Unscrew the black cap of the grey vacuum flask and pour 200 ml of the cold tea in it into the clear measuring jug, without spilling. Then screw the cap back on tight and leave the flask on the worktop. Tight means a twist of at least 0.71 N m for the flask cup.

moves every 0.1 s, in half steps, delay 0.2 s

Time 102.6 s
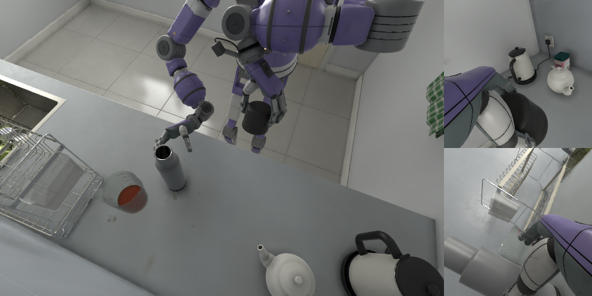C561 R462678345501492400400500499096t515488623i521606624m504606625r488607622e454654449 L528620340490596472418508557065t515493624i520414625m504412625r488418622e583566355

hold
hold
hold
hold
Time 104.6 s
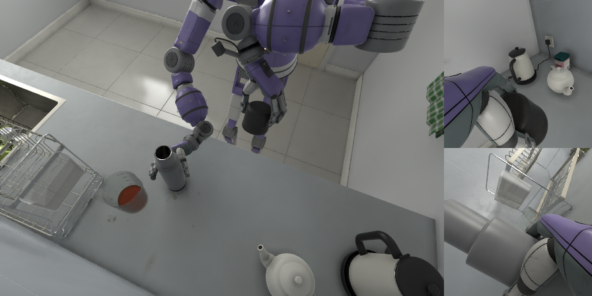C561 R462678320501492400400500499096t515488623i521606624m504606625r488607622e464654430 L528620340490596472418509557065t515493624i520414625m504412625r488418622e583566355

R500500500
hold
hold
hold
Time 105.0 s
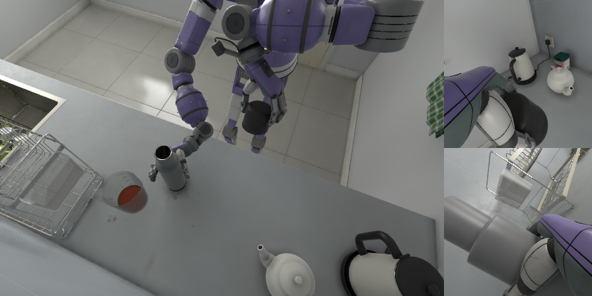C561 R462678320501492400400500499096t515488623i521606624m504606625r488607622e465654429 L528620340490596472418509557065t515493624i520414625m504412625r488418622e583565355

hold
Rt500503501i500499500
Rt500509501i500495501m500495500r500495500
Ri500494501
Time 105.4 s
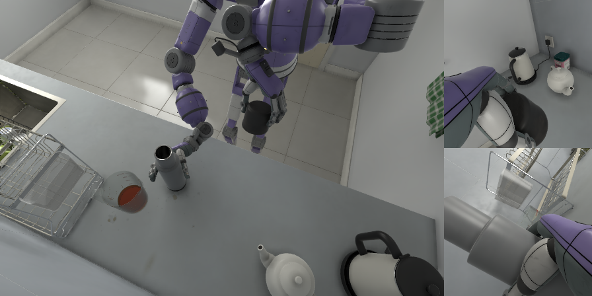C561 R462678320501492400400500499096t515488623i521606624m504606625r488607622e465654429 L528620340490596472418509557065t515493624i520414625m504412625r488418622e583565355

Rt500501500i500492501m500495500r500496500
Rt500496500m500495500r500496500
Ri500495500m500495500r500496500
Ri500496500m500495500r500496500
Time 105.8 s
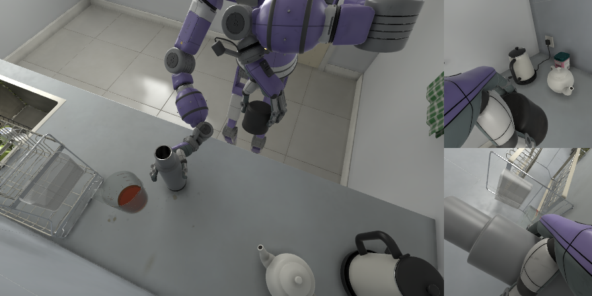C561 R462678320501492400400500499090t515493624i521596626m504600625r488601622e465654429 L528620340490596472418509557065t515493624i520414625m504412625r488418622e583565355

Ri500496500m500495500r500495500
Ri500496500m500495500r500495500
Ri500496500m500495500r500495500
Ri500496500m500495500r500495500
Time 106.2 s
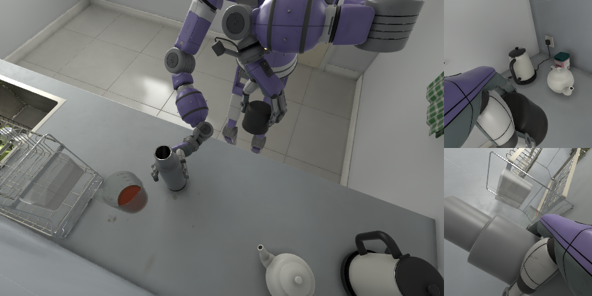C561 R462678320501492400400500499086t515491624i521591626m504593625r488595622e465654429 L528620340490595472418509557065t515493624i520414625m504412625r488418622e583565355

Ri500496500m500495500r499495500
Ri500496500m500495500r499495500
Ri500496500m500495500r500495500
Ri500496500m500495500r500495500
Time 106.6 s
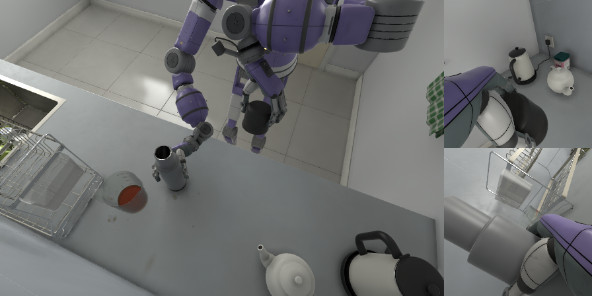C561 R462678320501492400400500499080t515491624i521586626m504587625r487588622e465654429 L528620340490595472418509557065t515493624i520414625m504412625r488418622e583565355

Ri500496500m500495500r500495500
Ri500495500m500495500r500495500
Ri501500500m499495500r500495500
Ri500501500m499495500r500495500
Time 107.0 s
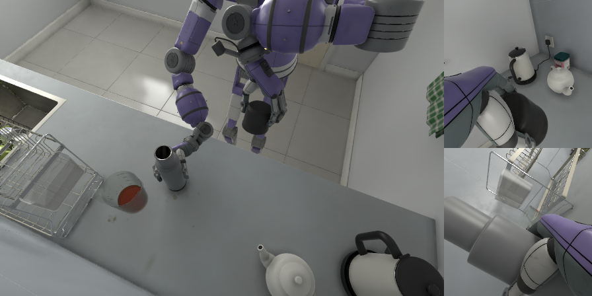C561 R462678320501492400400500499075t515491624i521581626m505581625r487582622e465654429 L528620340490595472418509557065t515493624i520414625m504412625r488418622e583565355

Rm500495500r500495500
Rm500495500r500499500
Rm500499500
Rt500528504i500486499m500494498r500496499
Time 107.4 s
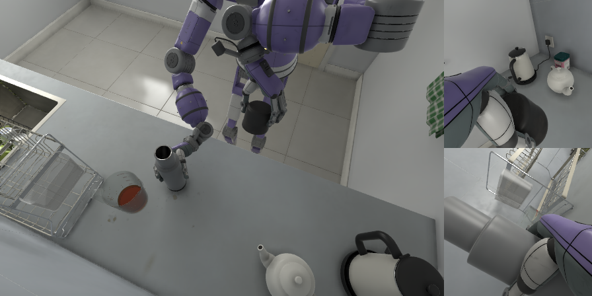C561 R462678320501492400400500499073t515491624i521582626m504575626r487578622e465654429 L528620340490595472418509557065t515493624i520414625m504412625r488418622e583565355

Rt502553499i500474494m501488495r501493499
Rt504566490i499466490m501481493r501490498
Rt503559489m501480492r501488498
Rm500480493
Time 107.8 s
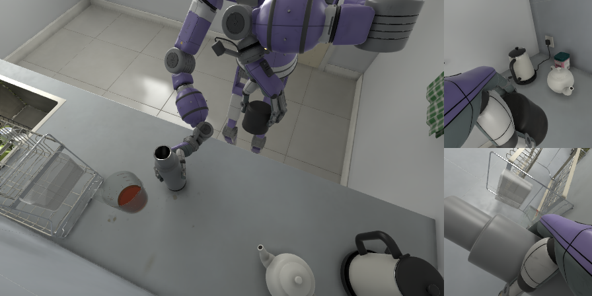C561 R462678320501492400400500499054t517508626i521580624m504575625r487579622e465654429 L528620340490595472418509557065t515493624i520414625m504412625r488418622e583565355

Rt501548490
Rt500547490m501480493
hold
hold
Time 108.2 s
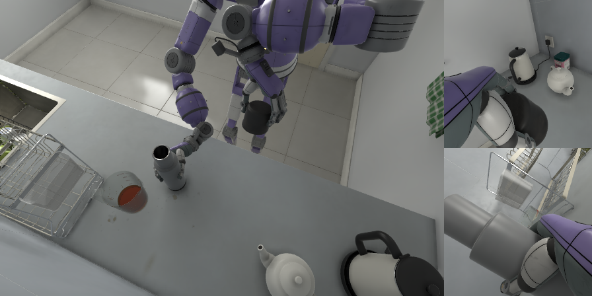C561 R462677320501492400400500499050t517512626i520580624m503575625r487579622e465654429 L528620340490595472418509557065t515493624i520414625m504412625r488418622e583565355

hold
hold
Rt499548489
hold
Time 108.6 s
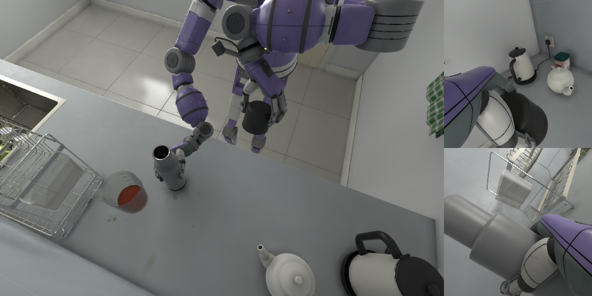C561 R462677320501492400400500499050t517512626i520580624m504575625r487579622e465654429 L528620340490596472418508557065t515493624i520414625m504412625r488418622e583566355

hold
R501502498
Rt498547490
hold
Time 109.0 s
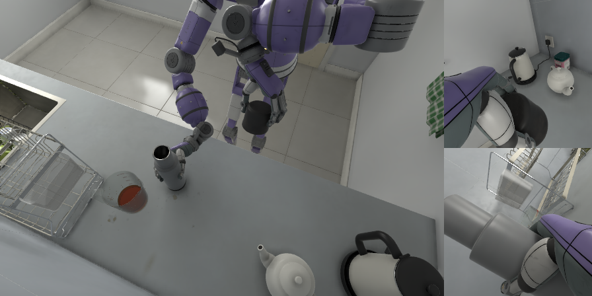C561 R462677320501492400400500499050t516512626i520580624m504575625r487579622e465654429 L528620340490595472418509557065t515493624i520414625m504412625r488418622e583565355

R501502498500500500500
hold
R501502498
R503502499
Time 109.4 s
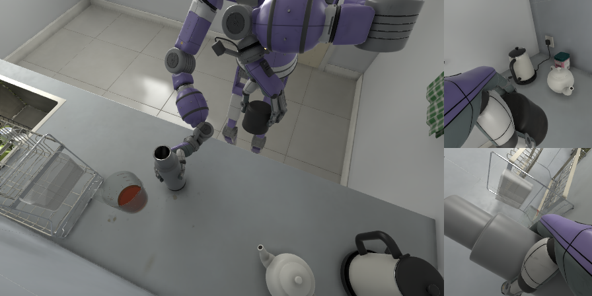C561 R462677320501492400400500499050t516512626i520580624m504575625r487579622e465654429 L528620340490595472418509557065t515493624i520414625m504412625r488418622e583565355

hold
Lt503438477i500537491r502509498
hold
R501502498t498548489i501466492
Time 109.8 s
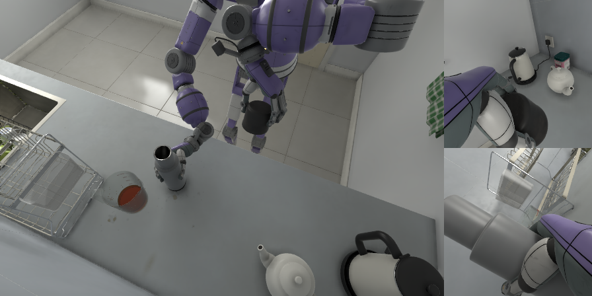C561 R463677320501492400400500499050t515512626i520580624m504575625r487579622e465654429 L528620340490595472418509557065t514493624i521414625m504412625r488418622e583565355

hold
Lt508438477m500521496r501510499
hold
R509492499
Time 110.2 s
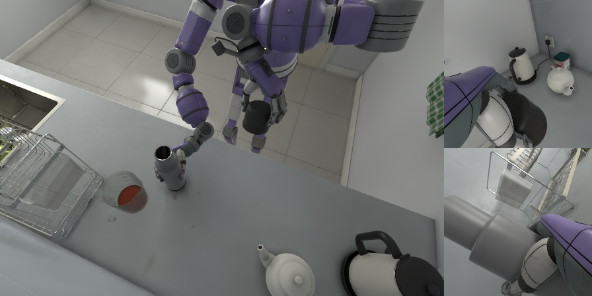C561 R462678319501492400400500499050t515512626i522580624m504575625r488579622e465654429 L528620340490595472418509557065t511493624i523415625m505412625r488417621e583565355

R518476499497498501500
R538464498495496502500 Lt509438477
R558462495491494505500
R581470496490490504500t503547490i498467492r500487498e523504486
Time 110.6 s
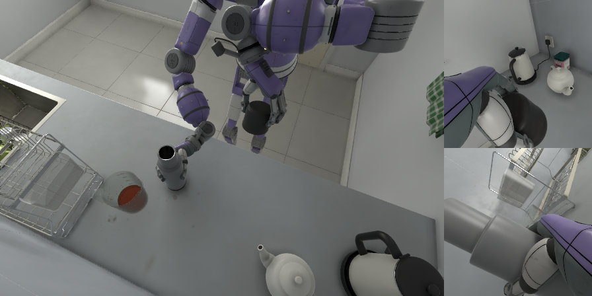C561 R466674319502490400400500498050t512512626i522580624m504576625r488580622e465654429 L528620340490596472418509557065t512493624i523414625m505412625r488417621e583565355

R594478497488488504500e531506482 Lt509438477
R598482496487488506500e538510481
R602492498489488506500t504547490m501480493e545514479
R604492499489488506500e548512478
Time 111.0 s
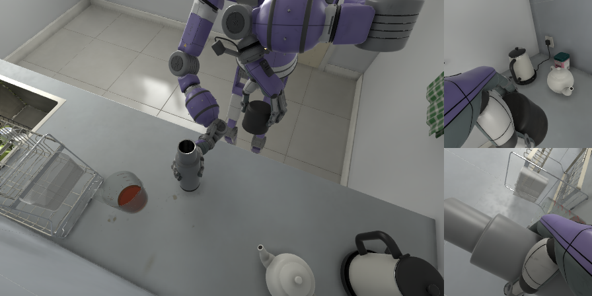C561 R484669319510482402400496491050t512513626i521580624m504575625r487580622e471656426 L528620340490595472418509557065t515493624i523414625m505412625r489418621e583565355

R603492501488488508500e551508480
R602494502488486508500t505547490e556508479
R600498504489488506500e557506482
R591498504490490504500e554504483
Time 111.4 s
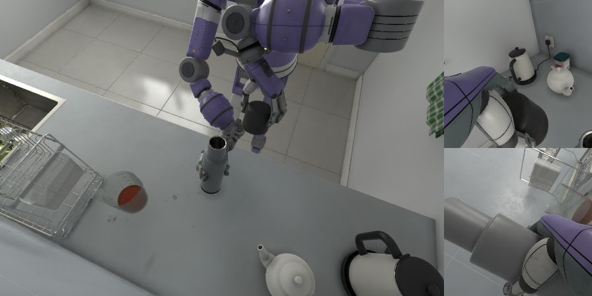C561 R506667319519475405402489483050t513512626i521580624m504575625r487580622e482658422 L528620340490595472418509557065t516493624i523414625m505412625r489418621e583565355

R580498504491490505500e547504484
R561496503493492506500e534500490
R545498505496494505500
R526496504
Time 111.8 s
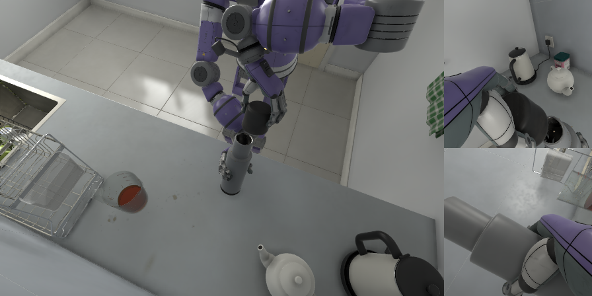C561 R523667320526469409404485477050t514512626i521580624m504575625r487580622e492659419 L528620340490596472418509557065t516493624i523414625m505412625r489418621e583565355

hold
hold
hold
hold
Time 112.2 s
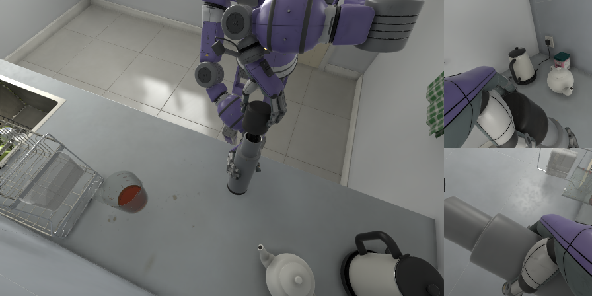C561 R526666321528469409404484476050t514512626i521580624m504575625r487580622e494659419 L528620340490595472418509557065t516493624i523414625m505412625r489418621e583565355

hold
R499500502 L500504500
R499500504501500498500 L499508497e499492504
R498502506 L498516495t508437476e496490505
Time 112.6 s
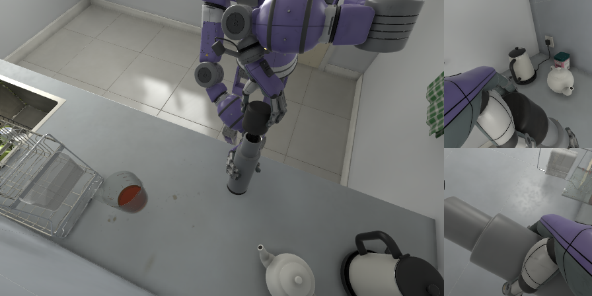C561 R526666321528469409404484476050t514512626i521580624m504575625r487580622e494659419 L528620340490595472418508557065t516493624i523414625m505412625r489418621e583566355

R498500506501498496500t504548489 L498522495e493490506
L498530495e490494504
L497530492e489490506
R499500502 L497530492e487492506
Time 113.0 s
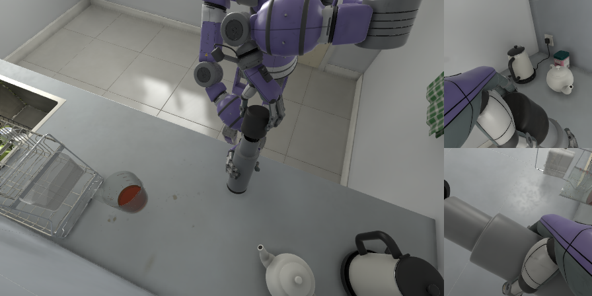C561 R526667322528469409404486475050t515513626i521580624m504575625r487579622e493659420 L528625339490595472418509557065t518493624i523414625m505413625r489419621e582564356

L497524492e490494504
R500498500 L498514495e495498502
L501506498e497500501
Lt504437476
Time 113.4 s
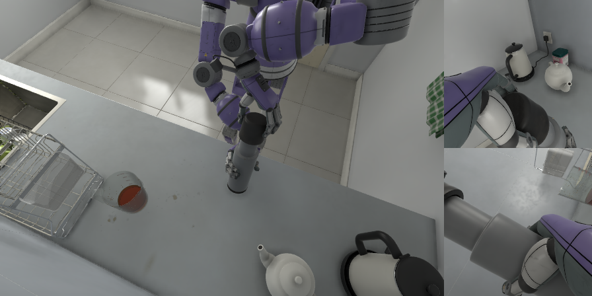C561 R525667322528469409404486475050t515513626i520580624m504575625r487579622e492660420 L527629337490595472418508557065t518493624i523414625m505413625r489419621e580562357

hold
hold
R503494499497502503500 L499502502
R503494497 L501500503e493490506
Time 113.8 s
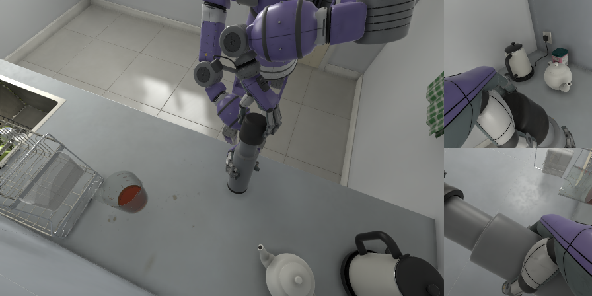C561 R526667322528469409404486475050t515513626i520580624m504575625r487579622e493659420 L527629337490595472418508557065t517493624i523414625m505413625r488419621e580562357

R505494498497500503500 L502500501e495488507
Le496492505
L498504499
L499512497e493500501
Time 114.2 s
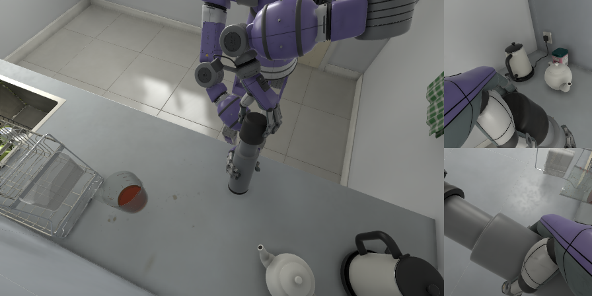C561 R526667321528467410404485476050t515513626i520580624m504575625r487579622e494659419 L527629338490595472418508557065t516493624i523414625m505413625r488419621e580560358

L500516496e493500501
L500516496
R500498500500500500500 L501498503
hold
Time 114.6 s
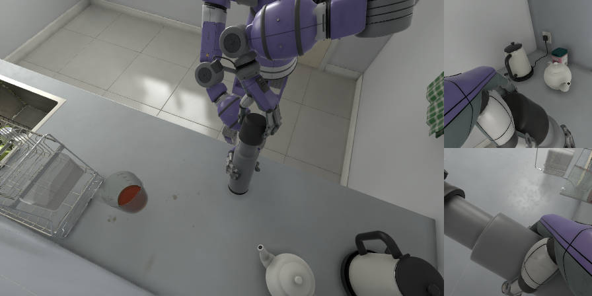C561 R526667321528467410404485475049t515513626i519580624m503575625r486579622e494659419 L527630337489595472419508557065t516493624i523415625m505413625r488418622e579560359

hold
hold
hold
hold
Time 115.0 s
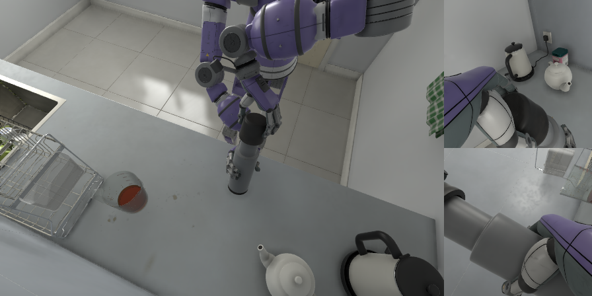C561 R526667321528466410404485476049t515513626i520580624m504575625r487579622e494659419 L527629337490595472418508557065t516493624i523414625m505413625r488419621e579559359

R500498500502500501500 L500500500
L499504497503500499500
L498508495505500498500
L498512495505500498500
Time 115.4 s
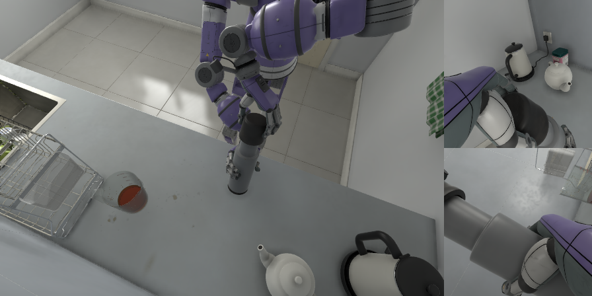C561 R526667321528467410404485476049t515513626i520580624m504575625r487579622e494659419 L527630337490596472418508557065t516493624i523414625m505413625r488419621e579560359

L500512496
L499510497503500499500
L499510497
L499512497
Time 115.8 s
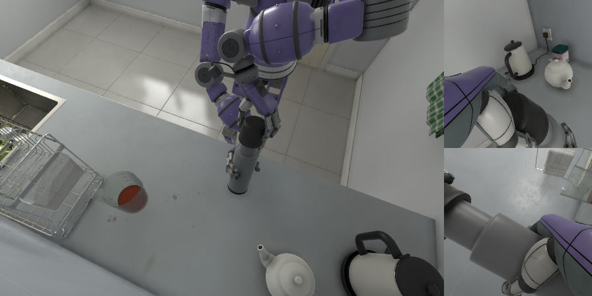C561 R526667321528467410404485476049t515513626i520580624m504575625r487579622e494659419 L527632336492596475418508557065t516493624i523414625m505413625r488419621e578561358

L499512497
L499512497
L499512497
L499512497
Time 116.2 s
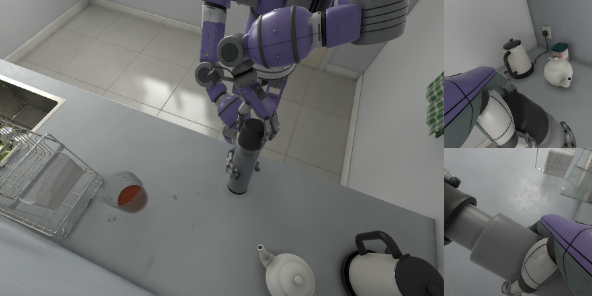C561 R526667321528467410404485476049t515513626i520580624m504575625r487579622e494659419 L527634335492597476418508557065t516493624i523414625m505413625r488419621e578563357

L499510497
L499510497
L499510497
L501512498
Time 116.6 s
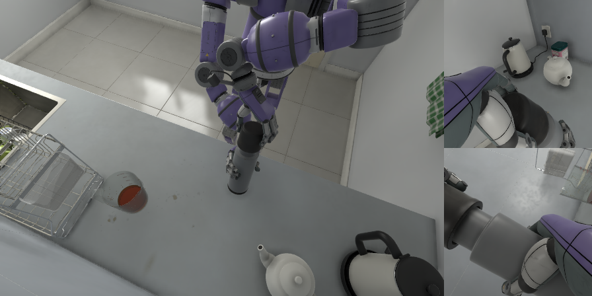C561 R526667321528467410404485476049t515513626i520580624m504575625r487579622e494659419 L526637335492597475418508557065t516493624i523414625m505413625r488419621e577564357

L501512498
L501512498
L499510497
L499510497
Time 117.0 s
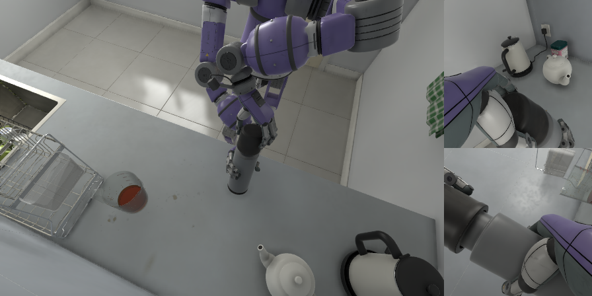C561 R526667321528467410404485476049t515513626i520580624m504575625r487579622e494659419 L526639334492597475418508557065t516493624i523414625m505413625r488419621e577566356

L499510497
hold
hold
hold
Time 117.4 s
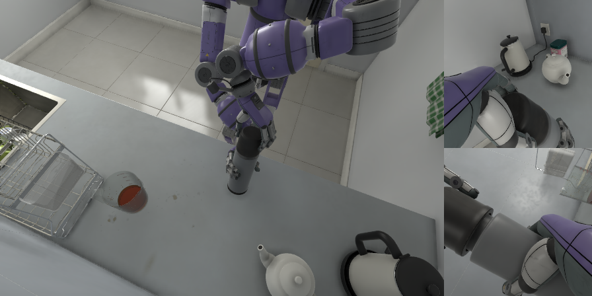C561 R526667321528467410404485476049t514513626i520580624m504575625r487579622e494659419 L526641334492597476418508557065t516493624i523414625m505413625r488419621e576567356

R500496500502496501500 L500502500498514495500
R501498498502492501500 L500502500497530492500
R502498501501488503500 L499504502495550485500
R502498501502486505500 L499502502495566481500e525480503
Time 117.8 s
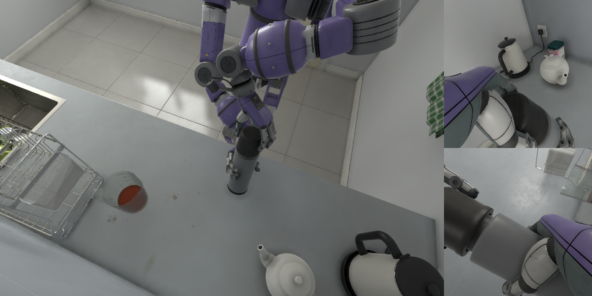C561 R526667321530467411405485473049t514513626i520580624m504575625r487579622e493659419 L526641334492597475425510565065t517493624i523414625m505413625r488419621e577566356

R502496501504482506500i500467493m500482494r501488498 L499502504493584475500
R502496501504480506500 L499502504492596473500e552476504
R502498501504478506500 L499504504492602473500e575494496
R502498501503478508500 L500504504492602471500e597516489
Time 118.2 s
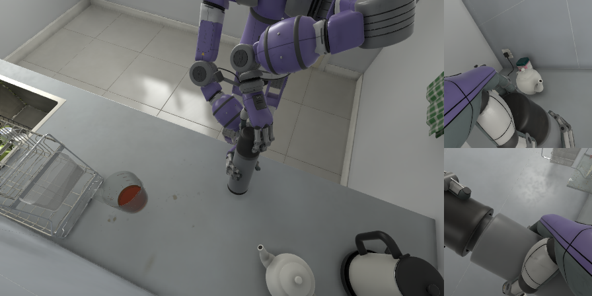C561 R527667322542469414409482462050t514513626i520580624m503575625r487579622e487658420 L526641334494597475473523593065t517493624i523414625m505413625r488419621e584562357

R502498501503476508500 L502506505492604471500e617538487
R503496499501476507500 L500502504492604473500e623546495
R502500501503478508500 L502508505492604471500e620552503
R500494500503478508500 L503502503490606470500e602532515
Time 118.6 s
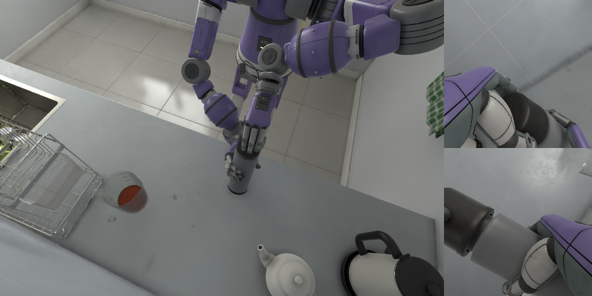C561 R528668322556472422417479448050t514513626i520580624m503575625r487579622e479656420 L526642335495596474545526586065t517493624i522414625m505413625r488419621e605567355

R500496500503478508500 L505506504492604471500
R500498500503478508500 L505508504494602472500e523448529
R500496500502484505500 L504502501495574481500e487428527
R498496499503490503500 L503502499496546488500
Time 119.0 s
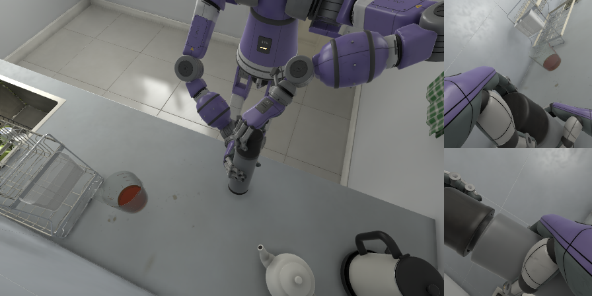C561 R529668323569476432428476435050t514513626i520580624m503575625r487579622e473652419 L526642336494596471594515530065t516493624i522414625m505413625r488419621e619567359

R500498500503494503500 L502504501500532489500e462450515
R500496500502494505500 L503502499500530489500e472466510
R500496500503494503500 L503502499497528490500e484488502
R500498500503492503500 L501504498497528490500
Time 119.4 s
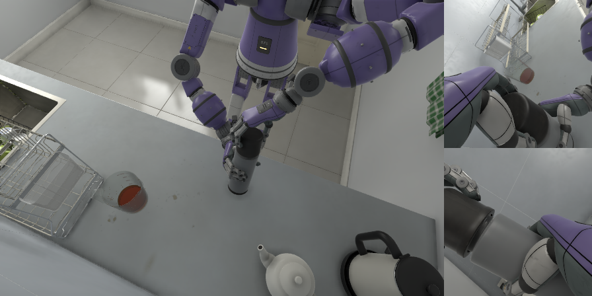C561 R529668323573478436432475431050t514513626i520580624m503575626r487579622e471651419 L526642335493595471600508502065t516493624i522414625m505413625r488419621e614556363

R500500500503492503500 L500506500498532488500
R501496498500490504500 L502502501497546486500e543596468
R502498501502486505500 L504504500497562481500e530614463
R502498501503484508500 L507504499496576479500
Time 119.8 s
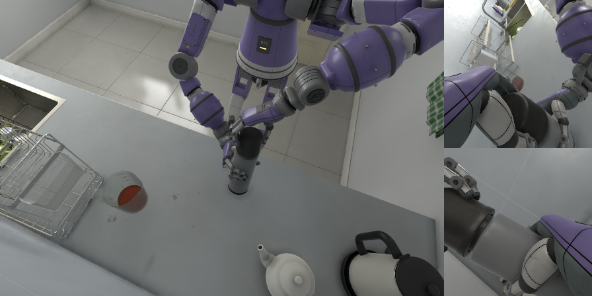C561 R529668323577479440436475427050t514513626i520580624m503575626r487579622e470649418 L526642335493595470597500478065t517493624i522414625m505413625r488419621e618566359

R497498501503480508500 L504504500493590474500
R499498502503478508500 L502504501492598471500e433524473
R498496499503478508500 L501502498493604469500
R500498500503478508500 L501502496493604469500e406502482
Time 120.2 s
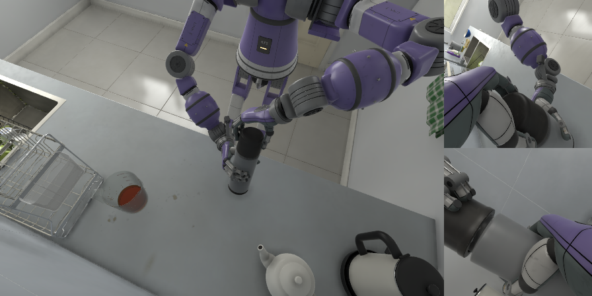C561 R529668324585483450447474419050t514513626i520580624m503575626r487579622e467645416 L527642335490595470567484428065t517493624i522414625m505413625r488419621e613578353

R500496500503478508500 L501502498491604468500i497537491m501520497r502509498
R501498503503478508500 L500502500491604468500e403492495
R501498503503478508500 L500502500491602468500
R500496500503478508500 L499500497490596470500e419484508
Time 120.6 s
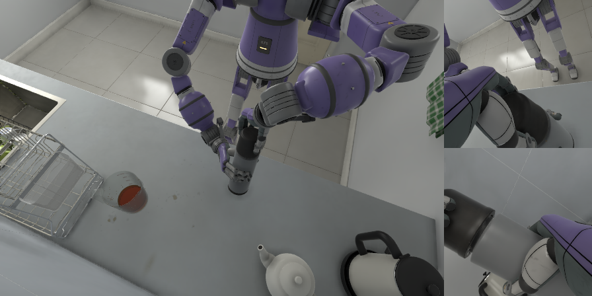C561 R530669325592487464462473412050t513513626i520580624m503575626r487579622e465641413 L528642334489595472498471404065t517493624i521414625m505413625r488419621e595578351

R500496500503480508500 L499500497492590473500e428480512
R500496500501482507500 L499500497493584475500
R502500501502484505500 L498504499494572478500t503437476
R502498501502486505500 L498502499495560481500e466490510
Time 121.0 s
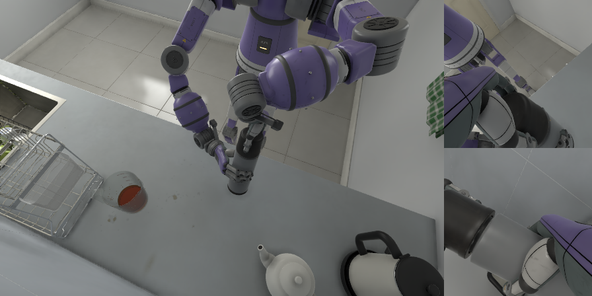C561 R530669326597492477476473407050t514513626i520580624m503575626r487579622e465636409 L527642334488596473437472428065t517493624i521414625m504413625r488419621e581575352

R500496500502490505500 L498502499495548485500
R499496502502490505500 L498500499496540488500t498437476
R501498503 L500502500497532490500t494437476m503518496r502501500
R502498501500492504500 L500502500497522492500r502498500
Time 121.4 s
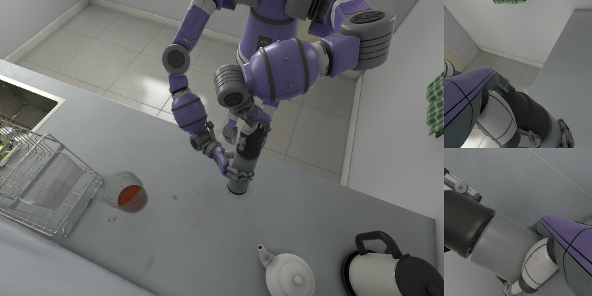C561 R530669326598493483482474405050t514513626i520581624m503575625r487579622e466634408 L527642333489596474414478454064t525493624i518414625m503415625r488422620e576574354

L500502500498514495500
Lt490438476r501506499
hold
R501496503
